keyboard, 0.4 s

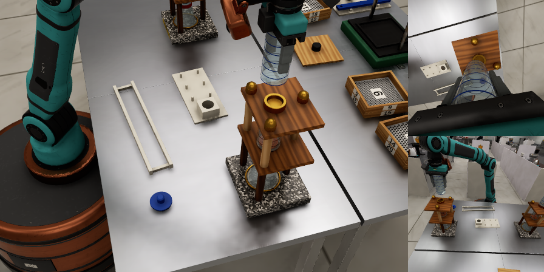R 149 581 733, 0 100 0, 27 0 -96, 58. Base. Camera 1008, 0 75 67, 100 0 0

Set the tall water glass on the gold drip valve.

> d2 f13 s3 x11
